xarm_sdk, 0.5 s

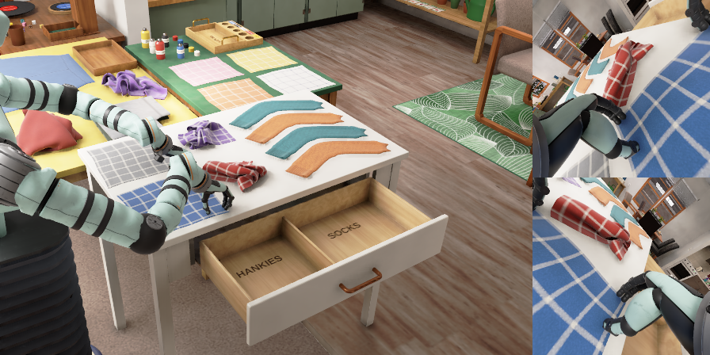R 588 -115 864, 0 0 -100, 100 3 0, 40, tips 13 13 104, 18 66 105, 4 65 105. L 578 95 862, 0 0 -100, -100 -2 0, 40, tips 12 -13 104, 18 -65 105, 4 -65 105. Base. Camera -6 -1325 1853, 45 71 -55, 85 -52 2
right.set_servo_cartesian([587.9, -115.5, 863.6, 179.7, 0.0, 91.4])
right.set_gripper_position(422)
right.move_thumb(12.6, 13.0, 104.0)
right.move_index(17.6, 65.7, 105.0)
right.move_middle(3.7, 65.5, 105.2)
left.set_servo_cartesian([578.1, 95.5, 862.3, -179.8, 0.2, -89.0])
left.set_gripper_position(419)
left.move_thumb(12.3, -12.9, 104.0)
left.move_index(17.6, -65.2, 105.1)
left.move_middle(3.5, -65.3, 105.0)
base.move(0.0, 0.0, 0.0)

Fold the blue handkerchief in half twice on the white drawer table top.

right.set_servo_cartesian([588.1, -115.2, 860.0, 179.8, 0.1, 91.5])
right.set_gripper_position(428)
right.move_thumb(12.5, 12.9, 105.0)
right.move_index(17.7, 66.2, 104.3)
right.move_middle(2.7, 65.5, 105.0)
left.set_servo_cartesian([577.4, 95.6, 860.0, -180.3, 0.2, -89.0])
left.set_gripper_position(430)
left.move_index(17.7, -66.8, 105.0)
left.move_middle(3.6, -65.9, 105.8)
base.move(0.0, 0.1, 0.0)
